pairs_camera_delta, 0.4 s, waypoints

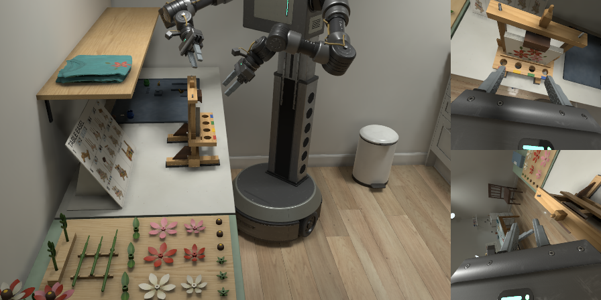R -109 -339 1665, 27 85 -44, -54 52 66, 30. L 7 -245 1704, -68 65 35, -9 -54 83, 82. Base. Camera 1734, 1 -86 -51

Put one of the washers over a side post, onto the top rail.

R: position x=-17 y=-10 z=+34 rotation rx=-7.6 ry=+23.7 rz=-9.0 | L: position x=+0 y=+0 z=+0 | base forward=+0 left=+0 turn_left=+0.0
